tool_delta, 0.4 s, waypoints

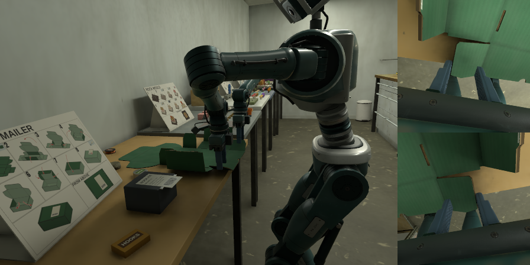R 176 353 1251, -3 99 -10, 35 11 93, 42. L 63 347 937, 4 99 10, 34 -11 93, 41. Base. Camera 393, -1 24 97, 100 6 0

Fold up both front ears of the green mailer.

R499448471509500499498 L500549474491500501499 B500500500
